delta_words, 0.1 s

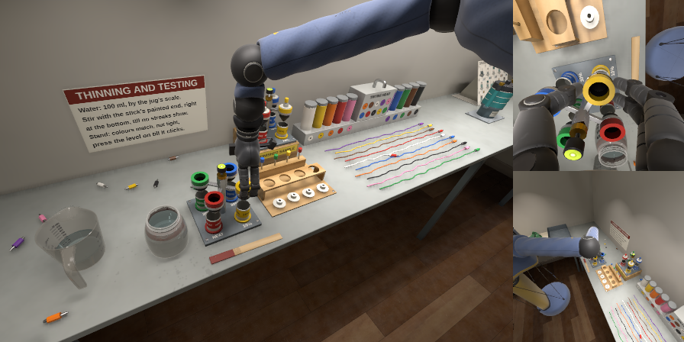R 1 538 588, 0 100 1, 22 1 -97, 50, tips 0 -38 176, 15 34 178, -15 36 178. Base. Camera 695, 4 63 77, 100 -7 0

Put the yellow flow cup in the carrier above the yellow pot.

R right 3 up 18 away 1 cw 1 open 8t500496500i500507500m500505500 B500500500
